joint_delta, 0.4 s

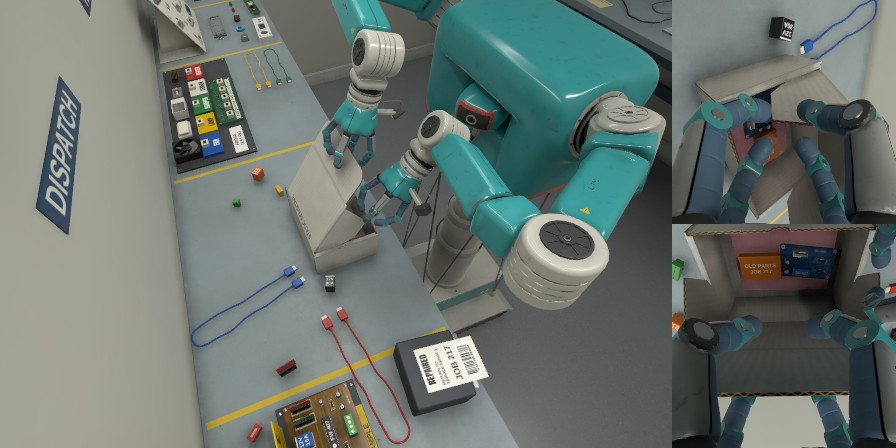R joints 117 27 -87 90 100 -78 43, 447 29 244, 31 0 -95, 68 70 22, 46, tips 0 -30 123, 30 0 123, 0 29 123, -30 0 123. L joints 85 51 -76 134 -128 92 142, 432 136 167, 63 -1 -78, 60 64 48, 30, tips 0 22 123, 22 0 123, 0 -22 123, -21 0 123. Torso joints 461. Base. Camera 633 545 761, -17 -56 -81, -93 35 -5

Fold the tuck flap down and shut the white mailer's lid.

R501500500500501500500501t500500500i501500499m500500500r500500500 L481561552432705442374500t500500500i500500500m500500500r500500500
